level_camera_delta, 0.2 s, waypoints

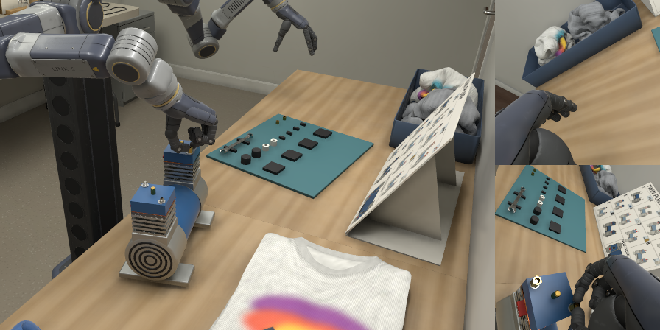R -86 448 848, 0 100 1, 81 0 59, 0, tips 15 36 106, 21 55 108, 6 45 70, -10 41 63, -21 40 56. L 170 451 1583, 0 100 0, -99 0 15, 96, tips 15 12 123, 21 -106 124, 4 -106 125, -13 -107 122, -28 -104 102. Base. Camera 1425, 2 49 87, 100 -5 0

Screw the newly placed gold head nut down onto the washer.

R500501500t505506496i499494496m500500500r500500500l500500500 L500500500 B500500500
